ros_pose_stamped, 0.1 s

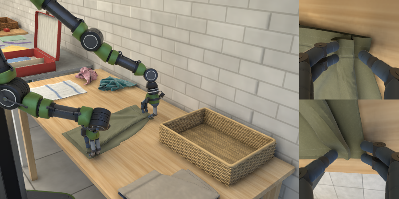R 426 -105 33, -14 16 -98, 64 -74 -21, 36, tips 0 -27 145, 12 26 146, -12 26 146. L 642 283 34, -25 27 -93, 65 -67 -37, 30, tips 0 24 145, 12 -24 146, -12 -24 146. Base. Camera 783 -1193 777, -8 91 -41, 100 10 2
right_pose: {position: {x: 0.4260, y: -0.1055, z: 0.0326}, orientation: {x: -0.931, y: -0.350, z: 0.037, w: 0.099}}
right_gripper: {position: 0.0364}
right_thumb: {thumb_x: 0.0000, thumb_y: -0.0273, thumb_z: 0.1452}
right_index: {index_x: 0.0115, index_y: 0.0262, index_z: 0.1465}
right_middle: {middle_x: -0.0115, middle_y: 0.0261, middle_z: 0.1465}
left_pose: {position: {x: 0.6424, y: 0.2834, z: 0.0338}, orientation: {x: -0.910, y: -0.368, z: 0.068, w: 0.176}}
left_gripper: {position: 0.0304}
left_thumb: {thumb_x: 0.0000, thumb_y: 0.0238, thumb_z: 0.1445}
left_index: {index_x: 0.0115, index_y: -0.0239, index_z: 0.1463}
left_middle: {middle_x: -0.0115, middle_y: -0.0236, middle_z: 0.1460}
base: {forward: 0.0000, left: 0.0000, turn_left: 0.000}

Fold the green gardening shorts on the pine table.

right_pose: {position: {x: 0.4260, y: -0.1053, z: 0.0326}, orientation: {x: -0.931, y: -0.350, z: 0.037, w: 0.099}}
right_gripper: {position: 0.0367}
right_thumb: {thumb_x: 0.0000, thumb_y: -0.0279, thumb_z: 0.1450}
right_index: {index_x: 0.0115, index_y: 0.0265, index_z: 0.1468}
right_middle: {middle_x: -0.0115, middle_y: 0.0264, middle_z: 0.1467}
left_pose: {position: {x: 0.6423, y: 0.2836, z: 0.0337}, orientation: {x: -0.910, y: -0.368, z: 0.068, w: 0.176}}
left_gripper: {position: 0.0363}
left_thumb: {thumb_x: 0.0000, thumb_y: 0.0276, thumb_z: 0.1452}
left_index: {index_x: 0.0115, index_y: -0.0261, index_z: 0.1472}
left_middle: {middle_x: -0.0115, middle_y: -0.0262, middle_z: 0.1467}
